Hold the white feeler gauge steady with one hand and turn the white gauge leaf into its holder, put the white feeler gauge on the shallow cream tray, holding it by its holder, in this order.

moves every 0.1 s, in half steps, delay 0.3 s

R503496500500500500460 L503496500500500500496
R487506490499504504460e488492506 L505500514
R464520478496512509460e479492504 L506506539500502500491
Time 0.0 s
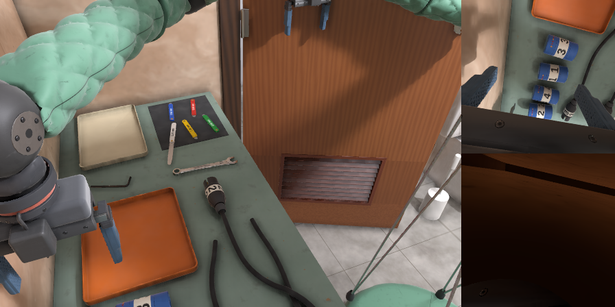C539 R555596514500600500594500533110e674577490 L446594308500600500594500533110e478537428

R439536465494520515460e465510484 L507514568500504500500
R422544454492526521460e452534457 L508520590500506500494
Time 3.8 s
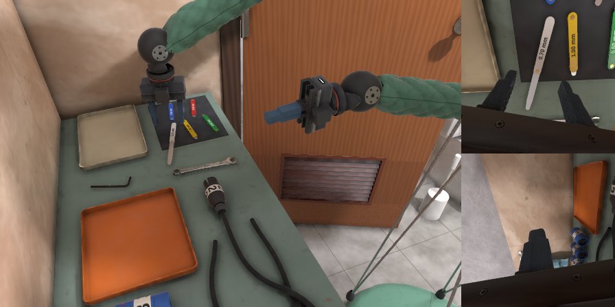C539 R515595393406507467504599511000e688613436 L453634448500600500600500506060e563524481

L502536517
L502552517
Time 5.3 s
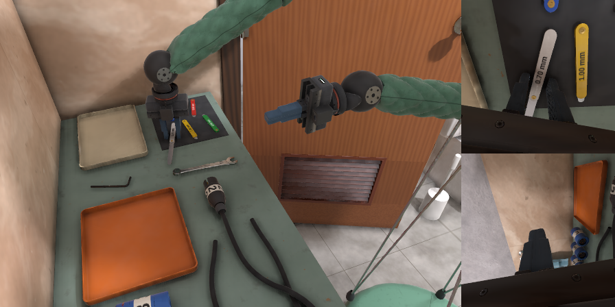C539 R515595393406507467504599511000e688613436 L453649452500600500600500506023e561532478

hold
hold
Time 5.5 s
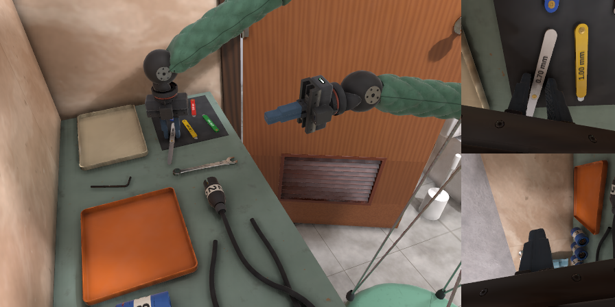C539 R515595393406507467504599511000e688613436 L453648452500600500600500506022e561532478

L503496500500500500496
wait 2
L502496497500500500496
hold
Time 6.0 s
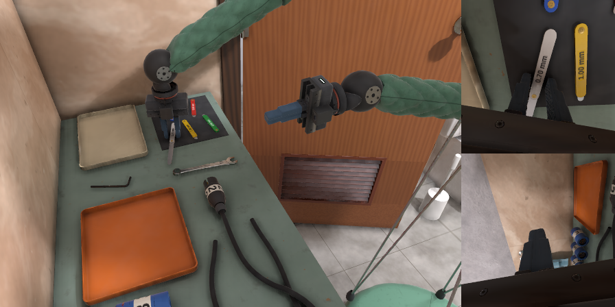C539 R515595393406507467504599511000e688613436 L453648452500600500600500506018e561532478

L501496498500500500496
hold
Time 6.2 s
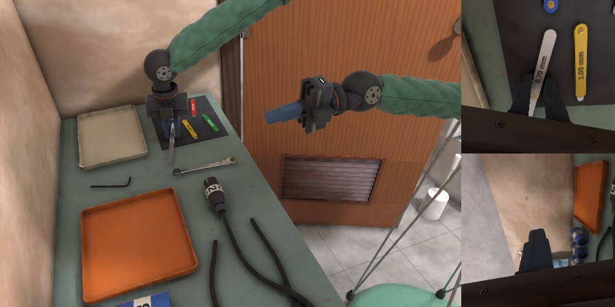C539 R515595393406507467504599511000e688613436 L453648452500600500600500506014e561532478

L503496500
hold
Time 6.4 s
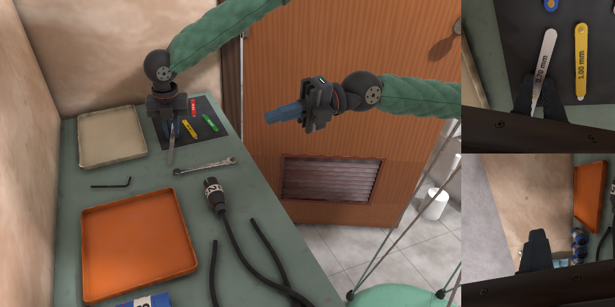C539 R515595393406507467504599511000e688613436 L453648452500600500600500506013e561532478

L503496500502500501496
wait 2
L504474495500500497500
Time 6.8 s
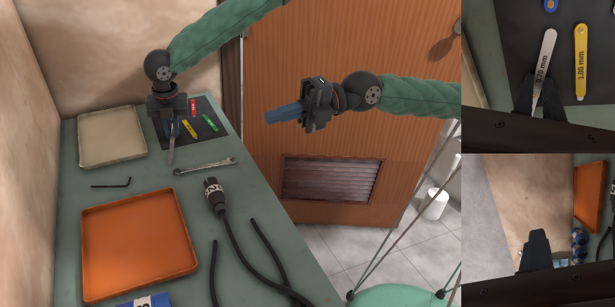C539 R515595393406507467504599511000e688613436 L453648452500600500600500506013e561532478

L506452492500500493500
L511440488503500482500
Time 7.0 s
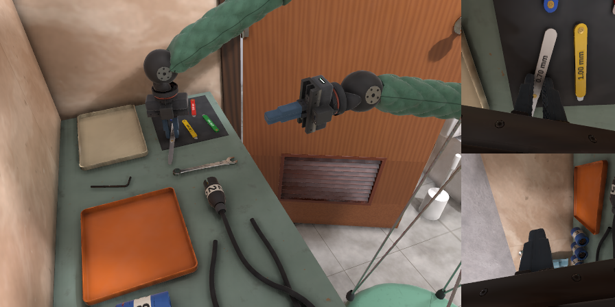C539 R515595393406507467504599511000e688613436 L453648452500600500600500506013e561532478

L519442482504500471500
L524442475506500465500
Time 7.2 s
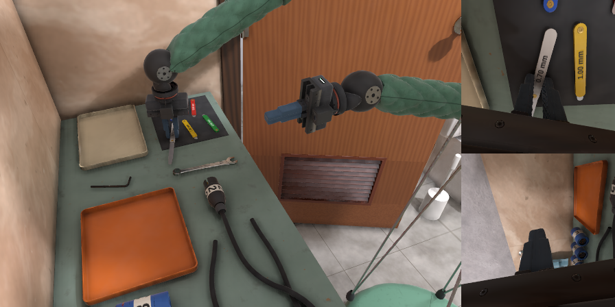C539 R515595393406507467504599511000e688613436 L454646452501600500600499506013e561529479

L525446469506500462500
L529450464506500462500
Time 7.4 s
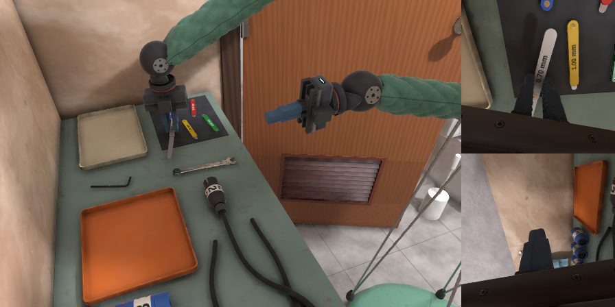C539 R515595393406507467504599511000e688613436 L455638450511599502599489506013e557525479

L530450460506500462500
L534452458506500462500
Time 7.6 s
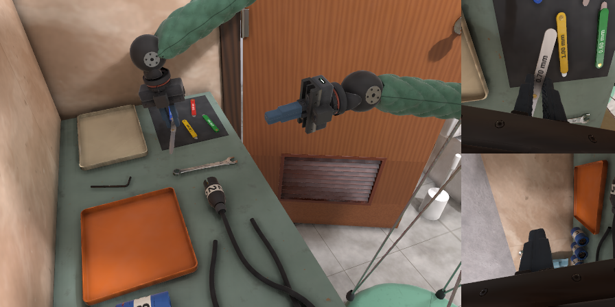C539 R515595393406507467504599511000e688613436 L457634448521598504598479506013e551521480

L533454455504500461500
L533458452504500461500
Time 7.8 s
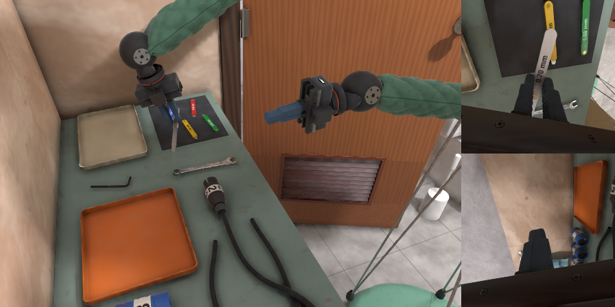C539 R515595393406507467504599511000e688613436 L460630445533594506594466505013e545518479

L533460452506500462500
L534462451506500462500
